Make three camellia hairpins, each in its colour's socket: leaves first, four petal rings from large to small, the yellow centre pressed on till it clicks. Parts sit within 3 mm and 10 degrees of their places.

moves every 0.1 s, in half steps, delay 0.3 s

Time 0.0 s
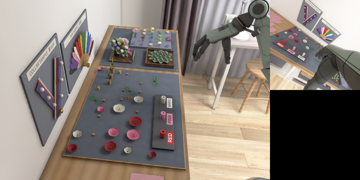C539 R592639471500600500402500518115t519487648i527625649m505626650r484626645e660645428

hold
B503500497
B511500491
B522500482
B533499473
R495504504 B541499466
B548498462
B553498457
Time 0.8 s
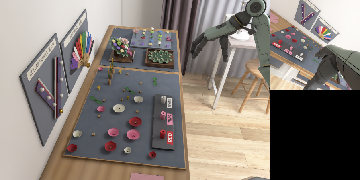C539 R589638477500600500402500521115t519487648i527625649m505626650r484626645e657645430

B556498455
B556498455
B555498456
B551498459
B544498464
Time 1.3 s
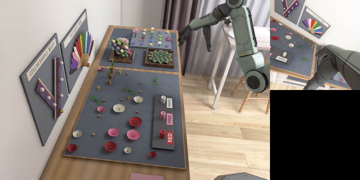C539 R577639503500600500407500537115t519487648i527625649m505626650r484626645e638645445

B536499471
B527499480
B516499487
R500498497 B506499495
hold
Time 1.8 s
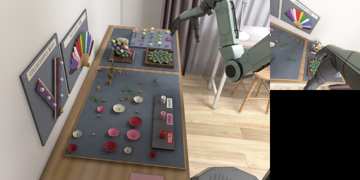C539 R571639527500600500413500549115t519487648i527625649m505626650r484626645e622645462

hold
hold
hold
B500500500
Ri498500500m500490500r500497500
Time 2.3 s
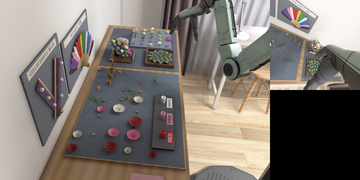C539 R570639529500600500414500550115t519487648i527625649m505626650r484626645e619645465

Ri496500500m500464493r500471500
Ri494500499m501438469r501436480
Ri494500499m502442451r502432450
Rm503467451r503457443
Rm502490471r502486460
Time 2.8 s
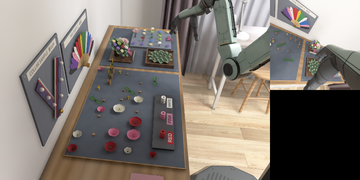C539 R570639529500600500414500550106t519487648i524625649m505599646r484606646e620645465

hold
Rm500500496r500499493
Rr500501495
hold
Rt500501500i500496501
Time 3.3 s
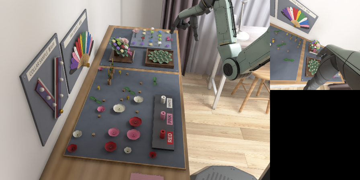C539 R570639529500600500414500550083t520487648i519625648m508553591r487548584e620645465

R484504499t500504501i500489502
R460512501500498500500t500507501i500487502
R433520501500496500500t500509501i500487501
R413526502500494500500t500510500i500489500
R403530502500494500500t500510500i500490498
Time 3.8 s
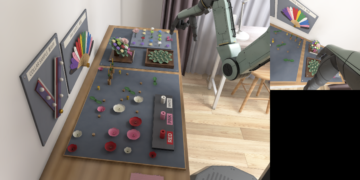C539 R568640529500600500414500550076t520489648i519617650m508553589r487549580e619645465

R400532502501496502500t500511500i500490492
R402530500501496502500t500510500i501490487
R402532500501494502500t500510495i502491484
R400530502502494503500t500511487i502491488
R400532502502494503500t501510484i502491494
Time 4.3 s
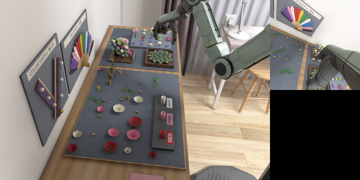C539 R543648530501600499411501546050t520506649i520597645m508553589r487549580e609643464

R398530503501494502500t502509485i502490498
R400530502501496502500t502509492i501495500
R400530502502496503500t501509496i501495500
R400532502502494503500t500508499i500497500
R403530502502494503500t500506499
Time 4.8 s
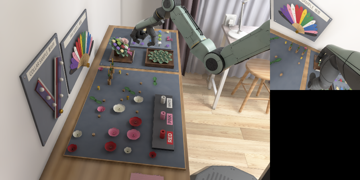C539 R515656531501600499409502541025t522523631i523582630m508553589r487549580e597637465

R407528504502496503500t500502500
R420524504501496502500t500502500
R434518500t500499500
R456512501502498503500t501505498i501493498m500500498r500500498
R473508501t500501500i500499500m500500501r500499500
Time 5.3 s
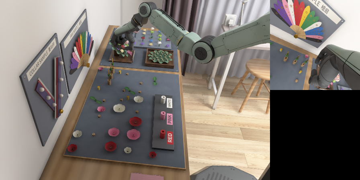C539 R489665531501600499407501536014t522533629i523578630m508553589r487549580e582626468

R487504500i500502500m500500501r500500501
R496500501t500499501i500503501
Ri500501500
hold
hold
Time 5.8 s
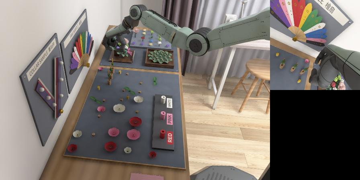C539 R480668531501600500406501534012t522534629i524578630m508553590r487548580e575618470

R500506500e501506502
R500520500e501522502
R500534500e500536500
R500540500e500540500
R500534500e500536500
R500518500e501522502
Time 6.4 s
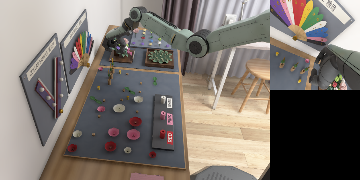C539 R480671531500600500406500535012t522534629i524578630m508553590r487549580e575620470

hold
R500498500
hold
hold
R499504498
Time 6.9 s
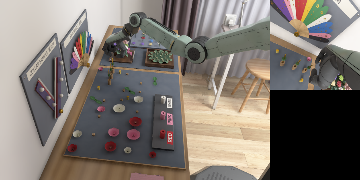C539 R480677531500600500406500535012t522534629i524578630m508553590r487549580e575627470

R492514496
R485528494
R488542497
R496548498
R499540498
R500528500
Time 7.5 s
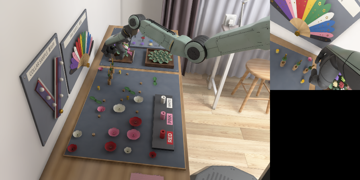C539 R478680531500600500406500535012t522534629i524578630m508553590r487549580e574626470

R500512500
hold
hold
hold
Rt500504500i500497500
